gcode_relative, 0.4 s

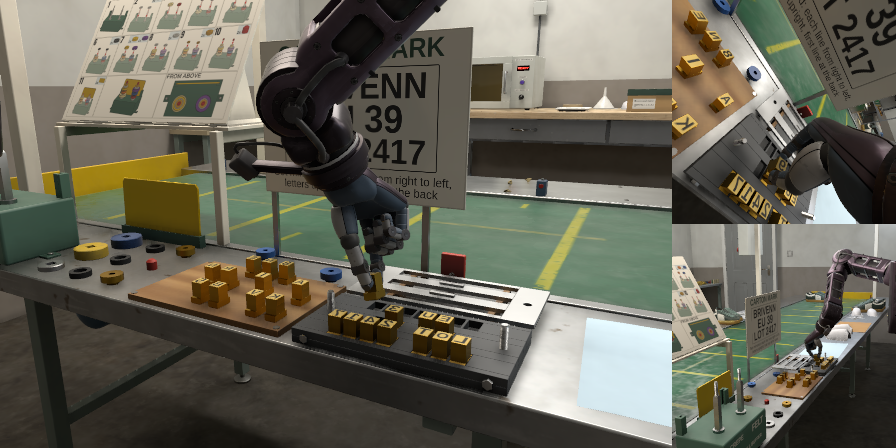R 417 -147 56, -13 -26 -96, 99 -2 -12, 5, tips 13 26 104, 13 51 106, 6 37 55, -8 35 49, -18 34 44. Base. Camera -54 -371 242, 84 48 -24, 49 -87 -1

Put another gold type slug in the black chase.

G91 G1 X-0.1 Y-1.2 Z-0.3 A-0.2 B0.1 C0.0 S0.0
